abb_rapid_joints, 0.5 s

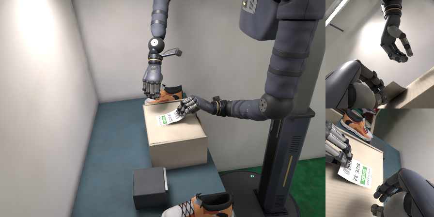R joints 94 22 -144 95 -4 2 88, 475 -61 213, 3 0 -100, 23 97 1, 10, tips 15 34 124, 21 59 125, 4 60 125, -13 60 122, -27 62 109. L joints 6 11 -83 70 -95 -91 116, 382 19 168, 90 13 -42, -42 1 -91, 0, tips 15 -42 123, 21 -53 125, 4 -53 124, -13 -49 120, -28 -51 109. Torso joints 929. Base. Camera 440 870 718, 2 -85 -53, -100 3 -8
T_ROB_R: MoveAbsJ [93.7,22.3,-143.7,95.0,-4.3,2.0,87.9], vmax, fine, tool0;
T_ROB_R: g_MoveTo 10.3;
T_ROB_R: Set_thumb [15.2,34.1,124.2];
T_ROB_R: Set_index [20.7,59.2,125.0];
T_ROB_R: Set_middle [4.2,59.5,125.4];
T_ROB_R: Set_ring [-12.9,59.8,121.9];
T_ROB_R: Set_little [-27.2,62.2,109.3];
T_ROB_L: MoveAbsJ [6.2,10.6,-83.1,70.5,-94.6,-91.3,115.6], vmax, fine, tool0;
T_ROB_L: g_MoveTo 0.0;
T_ROB_L: Set_thumb [15.0,-42.0,123.0];
T_ROB_L: Set_index [20.6,-53.3,124.7];
T_ROB_L: Set_middle [4.4,-52.7,124.3];
T_ROB_L: Set_ring [-12.6,-49.0,120.5];
T_ROB_L: Set_little [-28.0,-51.4,109.3];
Set_torso [929.5];
Set_base [0.0,0.0,0.0];

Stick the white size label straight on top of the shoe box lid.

T_ROB_R: MoveAbsJ [92.5,20.1,-143.3,94.0,-3.6,0.8,88.4], vmax, fine, tool0;
T_ROB_R: g_MoveTo 10.2;
T_ROB_R: Set_thumb [15.3,33.9,124.2];
T_ROB_R: Set_middle [4.2,58.9,124.8];
T_ROB_R: Set_ring [-12.9,60.6,121.9];
T_ROB_R: Set_little [-27.1,62.2,109.3];
T_ROB_L: MoveAbsJ [6.3,10.7,-83.1,70.4,-94.6,-91.3,115.8], vmax, fine, tool0;
T_ROB_L: Set_thumb [15.0,-50.2,120.0];
T_ROB_L: Set_index [20.3,-46.8,122.1];
T_ROB_L: Set_middle [4.7,-48.1,121.8];
T_ROB_L: Set_ring [-12.5,-48.8,120.4];
T_ROB_L: Set_little [-27.9,-51.4,109.4];
Set_base [-0.2,0.0,0.0];
